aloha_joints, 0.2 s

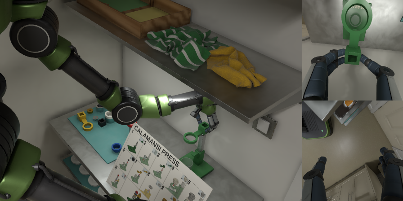R joints 0 39 37 0 -116 0, 601 -220 114, 0 0 -100, 100 0 0, 126, tips 0 -75 146, 12 74 147, -12 74 147. L joints 7 35 67 -40 -111 -70, 654 364 245, 12 6 -99, -58 81 -2, 30, tips 0 23 145, 12 -23 146, -12 -23 146. Torso joints 835. Base. Camera 330 -596 1088, 8 80 -59, 100 -7 4
[0.122, 0.603, 1.167, -0.697, -1.934, -1.221, 0.23, 0.000, 0.023, 0.145, 0.012, -0.023, 0.146, -0.012, -0.023, 0.146, -0.001, 0.680, 0.645, 0.000, -2.022, 0.002, 1.00, 0.000, -0.075, 0.146, 0.012, 0.074, 0.147, -0.012, 0.074, 0.147, 0.835, 0.000, 0.000, 0.000]

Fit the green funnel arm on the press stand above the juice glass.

[0.122, 0.604, 1.118, -0.687, -1.904, -1.194, 0.12, 0.000, -0.003, 0.135, 0.012, 0.000, 0.137, -0.012, 0.000, 0.137, -0.001, 0.678, 0.648, 0.000, -2.023, 0.002, 1.00, 0.000, -0.075, 0.146, 0.012, 0.074, 0.147, -0.012, 0.074, 0.147, 0.835, 0.000, 0.000, 0.000]
